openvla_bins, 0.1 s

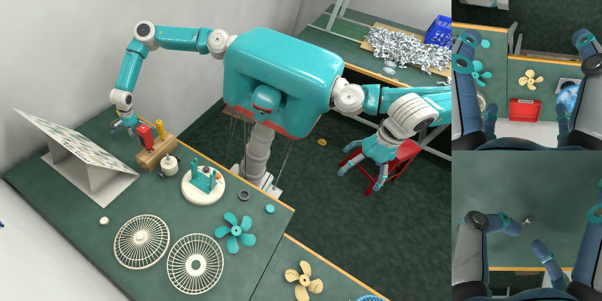R -459 -91 1147, -8 62 78, -22 -78 59, 19, tips 0 -16 112, 95 0 110, 0 16 111, -96 0 109. L 398 50 685, -8 62 78, 95 -19 24, 124, tips 0 69 123, 69 0 124, 0 -69 124, -69 0 124. Base. Camera 901, 8 -62 -78

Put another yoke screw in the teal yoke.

128 129 128 128 128 128 40 128 128 128 128 128 128 128 128 128 128 128 128 128 128 128 128 128 128 252 128 128 128 128 128 128 128 128 128 128 128 128 128 128 128
